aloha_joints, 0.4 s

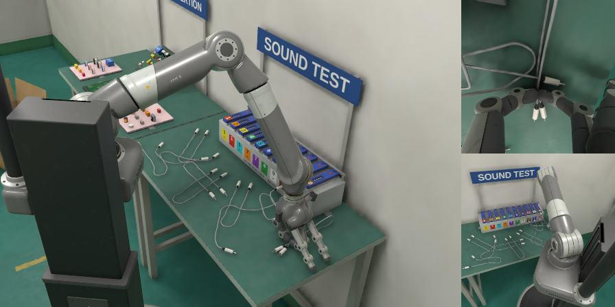R joints 56 66 -29 96 44 35 12, 154 -549 808, -4 -4 -100, -74 -67 6, 0, tips 0 -12 159, 30 125 157, 0 8 162, -30 124 157. Torso joints 889. Base. Camera -973 -443 1912, 82 7 -57, 9 -100 1
[0.980, 1.149, -0.510, 1.684, 0.774, 0.606, 0.203, 0.00, 0.000, -0.012, 0.159, 0.030, 0.125, 0.157, 0.000, 0.008, 0.162, -0.030, 0.124, 0.157, 0.889, 0.000, 0.000, 0.000]

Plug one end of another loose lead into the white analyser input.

[0.981, 1.150, -0.510, 1.684, 0.774, 0.606, 0.202, 0.00, 0.000, -0.007, 0.156, 0.030, 0.118, 0.163, 0.000, 0.000, 0.157, -0.030, 0.115, 0.165, 0.889, 0.000, 0.000, 0.000]
